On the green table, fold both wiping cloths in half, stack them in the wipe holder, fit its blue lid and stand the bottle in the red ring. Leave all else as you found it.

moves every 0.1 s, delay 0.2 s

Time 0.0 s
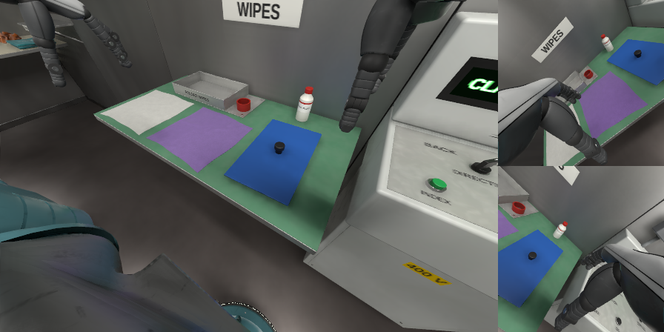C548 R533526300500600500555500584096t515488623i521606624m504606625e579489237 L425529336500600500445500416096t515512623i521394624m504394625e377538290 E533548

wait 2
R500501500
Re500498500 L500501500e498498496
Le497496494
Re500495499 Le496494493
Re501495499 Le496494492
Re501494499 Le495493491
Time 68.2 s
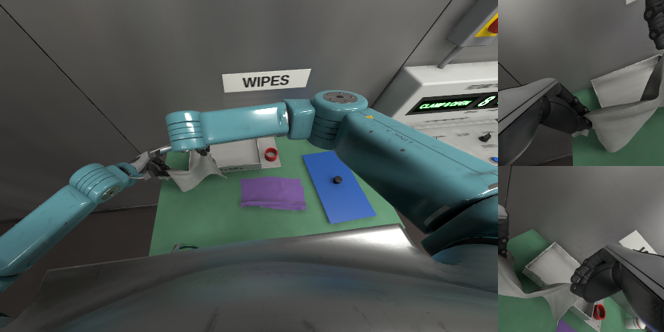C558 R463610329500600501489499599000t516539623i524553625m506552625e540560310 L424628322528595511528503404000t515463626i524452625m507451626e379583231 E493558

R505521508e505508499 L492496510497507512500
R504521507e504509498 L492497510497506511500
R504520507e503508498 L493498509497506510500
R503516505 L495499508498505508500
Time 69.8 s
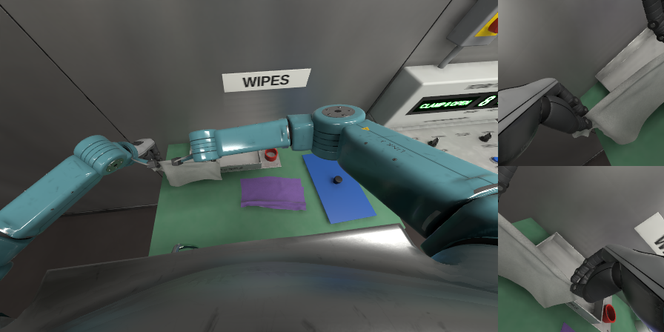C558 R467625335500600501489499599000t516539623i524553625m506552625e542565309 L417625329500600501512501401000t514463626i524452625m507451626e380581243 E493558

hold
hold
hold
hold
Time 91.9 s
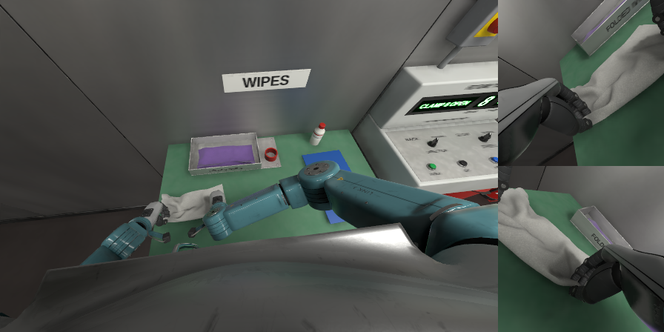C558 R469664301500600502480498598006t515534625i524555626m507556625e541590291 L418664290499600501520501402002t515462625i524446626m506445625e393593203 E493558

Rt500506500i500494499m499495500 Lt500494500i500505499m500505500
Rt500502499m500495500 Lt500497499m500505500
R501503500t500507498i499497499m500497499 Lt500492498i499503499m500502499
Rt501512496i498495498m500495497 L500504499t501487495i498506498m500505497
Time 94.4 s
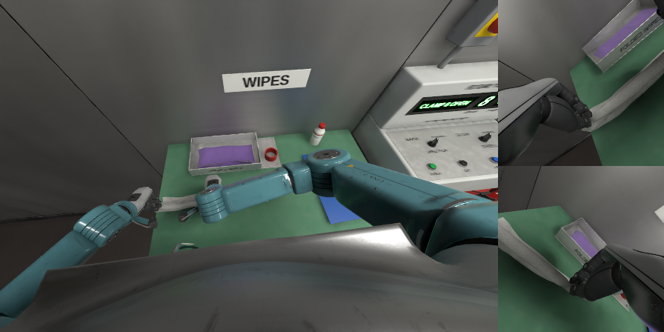C558 R468645306500600501481499598000t514536625i524548625m506550625e544585297 L417645295500600500519500402000t514460625i524450625m506449625e385587208 E493558

R502523488 L502523488501500500500
R502523488500500501500 L502524488
R502523488e498508491 L503523488
R502521489 L503520489
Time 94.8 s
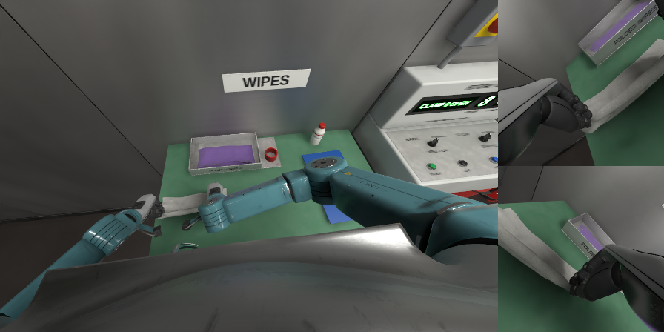C558 R469654301500600501481499598000t514536625i524548625m506550625e544591291 L418654291500600501519501402000t514460625i524450625m506449625e389589202 E493558

R501517491 L502516491
R501509495 L501510495
hold
R500501501
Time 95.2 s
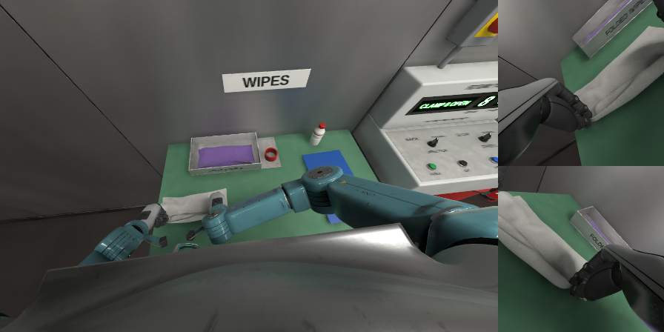C558 R470662297499600501481499598000t514536625i524547625m506551626e543593288 L419662286500600501519501402000t514460625i524450625m506449625e393591199 E493558

R500501501
hold
Lt502485495
L500499500t502494497i500499500m501498499
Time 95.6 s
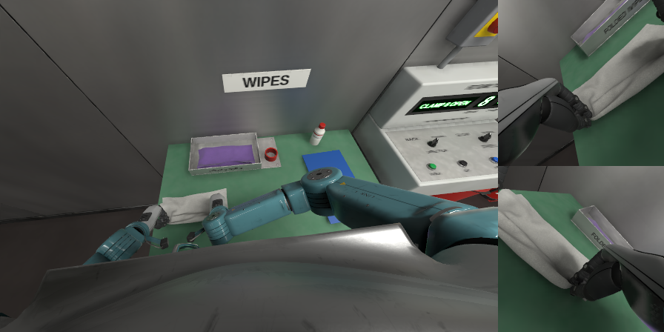C558 R470662297499600501481499598000t514536625i524547625m506551626e543593288 L419662286500600501519501402000t514460625i524450625m506449625e393591199 E493558

Lt501509499i501488501m501487500
L500499500t501518500i501479500m500484500
L500498500t500520500i500481500m500483500e497498502
L500497500t500513500i499487499m500489500e496498502
L500495501
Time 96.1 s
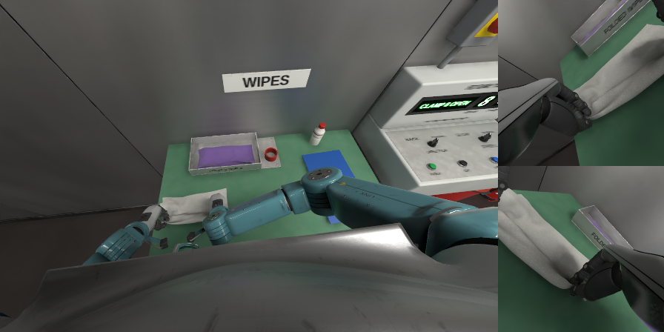C558 R470662297499600501481499598000t514536625i524547625m506551626e543593288 L419662286500600501519501402019t515470625i525437626m506436625e392590200 E493558

L500489501t500501500
L500485500i500499500
L500489500
hold
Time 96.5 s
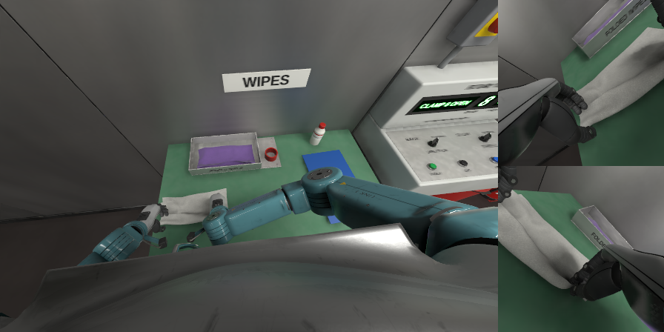C558 R470662297499600501481499598000t514536625i524547625m506551626e543593289 L419659286500600501519501402036t515479624i524428625m506428625e391589200 E493558

L500500500
hold
L501502500
L502507500500499500500
L504513499
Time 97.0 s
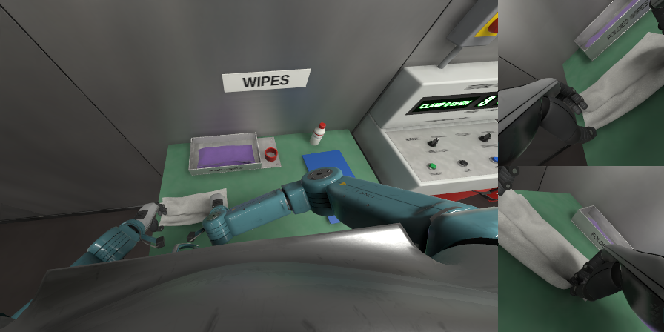C558 R470662297499600501481499598000t514536625i524547625m506551626e543593289 L419656286500600501519501402036t515479624i524428625m506428625e390588200 E493558

L504515499
L504514499
L502511499
L501508500
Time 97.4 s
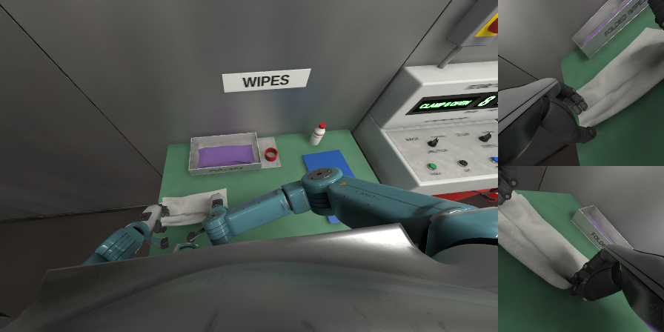C558 R470662297499600501481499598000t514536625i524547625m506551626e543593289 L420662286500600501520501402036t515479624i524428625m506428625e393591199 E493558

L500506500
L500505500m500500501
hold
L500503499m500499501
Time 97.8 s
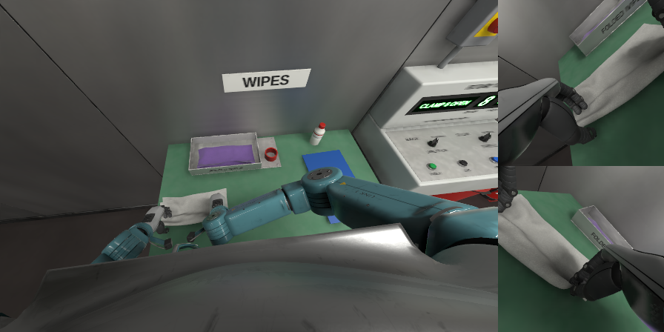C558 R470662297499600501481499598000t514536625i524547625m506551626e543593289 L420664286500600502520501402036t515480624i524428625m506428625e394592200 E493558

Lt501498500
L500502499t501498500i500499501
hold
Lt501498500
hold
Lm500498501
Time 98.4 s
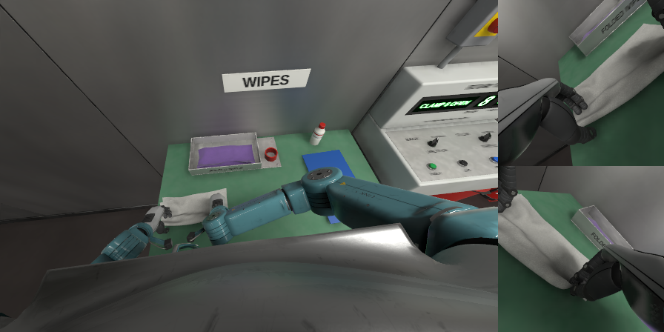C558 R470662297499600501481499598000t514536625i524547625m506551626e543593289 L420664286500600502520502402035t515478624i524428626m506428625e394592199 E493558

hold
Li501498500
Lt500496500i500504500m500503501
L500502501t500495500i500506500m500505500
L499502503t500495500m500505500
L499503503t500495500i500507500m500506500
L499503502t500496500i500507500m500505500
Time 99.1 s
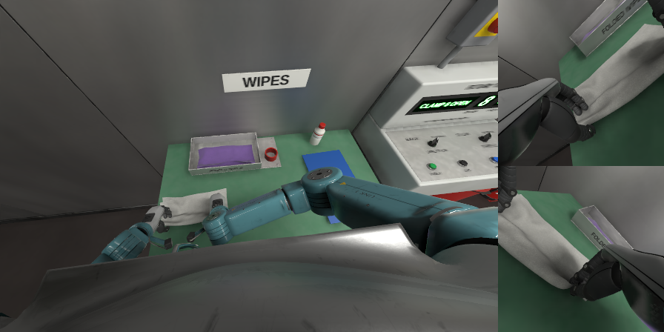C558 R470662297499600501481499598000t514536625i524547625m506551626e543593289 L420664287500600502520502402028t515474624i524432626m506431625e395592199 E493558

L499502502t500496500i500506500m500505500
L500503502t500496500i500507499m500505500
L500503502t500496500i500508499m500505500
L500503501t499495500m500505500
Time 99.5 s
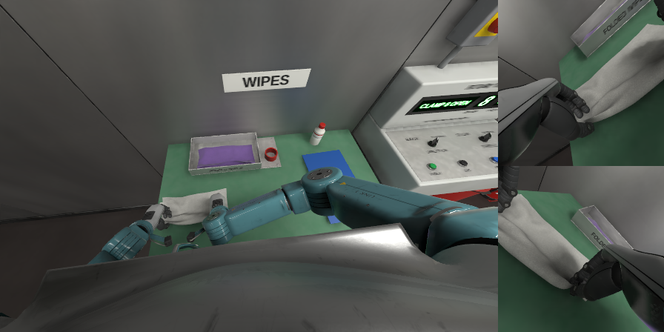C558 R470662297499600501481499598000t514536625i524547625m506551626e543593289 L420664288500600502520502402015t516469625i524439626m506438625e394593201 E493558

L499503502t499495500i500506500m500505500
L499503502t500495500i500506500m500505500
L499503503t500493499i500505500m500505500
L499503503t500491499i500506499m500505500
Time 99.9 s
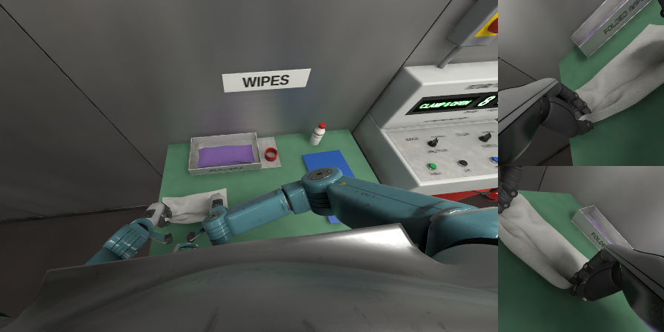C558 R470662297499600501481499598000t514536625i524547625m506551626e543593289 L420664290500600502520502402007t515467625i524446626m506444625e394593202 E493558

L498503504t500490499i500505499m500505500
L498502504500500501500t500490499m500505500
Lt500494498i499503499m500505500
Lt501486497i498503499m500503499
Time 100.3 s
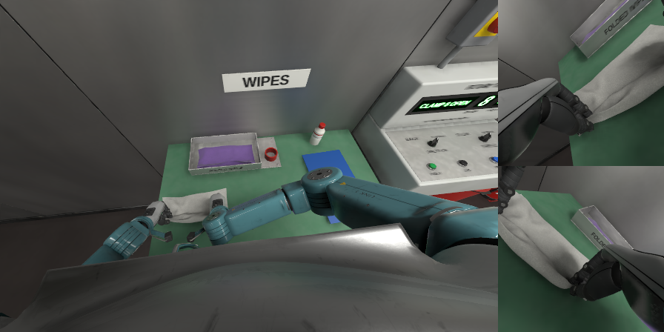C558 R470662297499600501481499598000t514536625i524547625m506551626e543593289 L420664291500600501520501402003t515468627i525451625m506449626e394594203 E493558

Lt501481495i498505498m500504497
Lt502477493i497507497m499506496
hold
Lm499506497
hold
Li498508497
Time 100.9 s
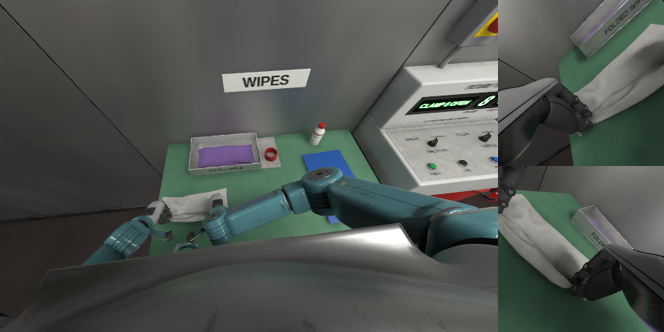C558 R470662297499600501481499598000t514536625i524547625m506551626e543593289 L420664291500600501520501402000t515465626i524451625m506450625e394594203 E493558

hold
R500499501 L499501501
R500497501 L499499501
R500496501 L498497501
R500495501 L498495502
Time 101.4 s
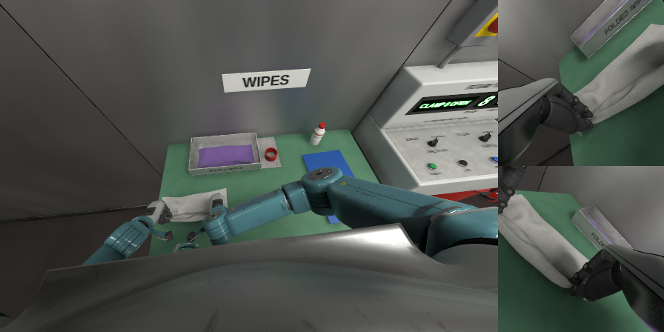C558 R470662297499600501481499598000t514536625i524547625m506550626e544593289 L420663291500600501520501402000t515465626i524452625m506450625e394594203 E493558

R499491503 L499490503
R499485506 L500484505
R500478510e502489511 L500476508
R499472513e502486514 L499470511
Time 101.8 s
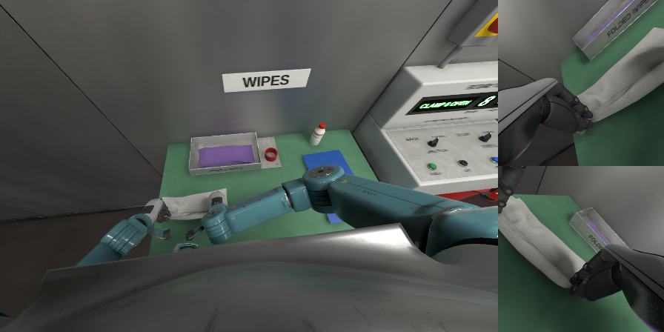C558 R470658298499600501481499598000t514536625i524547625m506550626e544592290 L419660292499600501520501402000t515464626i524452625m506450625e393593204 E493558

R499471513e502487513 L498469512
R499474511e502489511 L499472510
R500483507 L500482506
R500494503 L500493502
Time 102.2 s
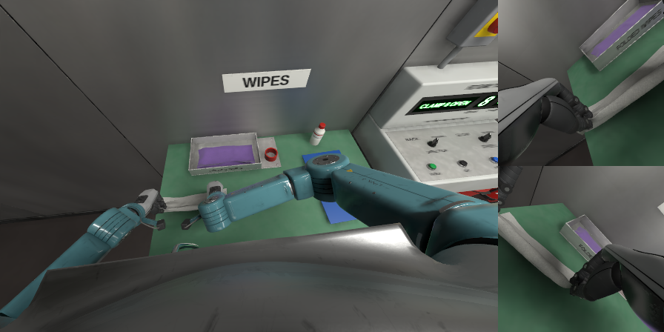C558 R469647303499600501481499598000t514536625i524548625m506550626e545588295 L419648296499600502520502402000t515464626i524452625m506450625e389591207 E493558

hold
hold
hold
hold
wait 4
